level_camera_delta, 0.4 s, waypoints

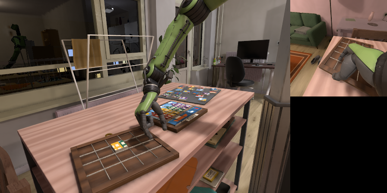R 27 271 493, 36 87 -34, -76 7 -64, 34, tips 14 13 124, 15 80 125, 6 44 74, -10 40 66. Base. Camera 335, -1 29 96, 100 5 0

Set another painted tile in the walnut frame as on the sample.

R500500502500500500501t500499500i500500500m500500500r500500500 B500500438
